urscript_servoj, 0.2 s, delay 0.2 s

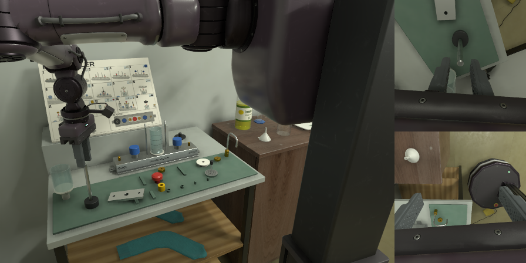R joints 152 57 -147 115 -78 26 -151, 419 -331 363, -1 0 -100, -96 -26 1, 110. L joints 99 98 -115 108 -75 -6 -12, 320 484 167, 0 0 -100, -93 36 0, 28. Torso joints 840. Camera -404 382 531, 88 -28 -39, -31 -95 1
servoj([2.6593, 1.0004, -2.5702, 2.0028, -1.3602, 0.4611, -2.6334]) # right
rq_move(0) # right
servoj([1.7266, 1.7173, -2.0135, 1.8882, -1.3014, -0.1113, -0.2026]) # left
rq_move(189) # left
set_torso([0.840])

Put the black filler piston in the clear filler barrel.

servoj([2.6602, 1.0014, -2.5704, 2.0038, -1.3607, 0.4607, -2.6333]) # right
servoj([1.6651, 1.6774, -2.0696, 1.8505, -1.1801, -0.1201, -0.2120]) # left
